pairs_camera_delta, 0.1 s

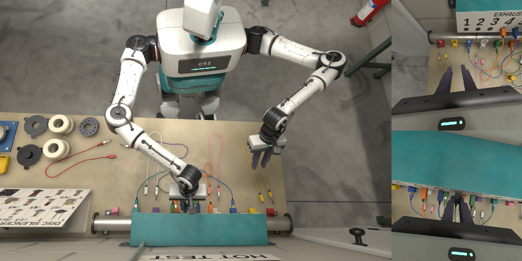R -41 304 947, -9 61 79, -100 -3 -9, 15. L 257 140 965, -1 69 72, -98 12 -13, 29. Base. Camera 1214, 9 -32 -94

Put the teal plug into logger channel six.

R: position x=-1 y=+11 z=-5 rotation rx=-1.9 ry=+0.3 rz=-0.2 grip=-15 | L: position x=+0 y=+2 z=+0 rotation rx=+0.2 ry=+0.0 rz=+0.0 | base forward=+0 left=+0 turn_left=+0.0
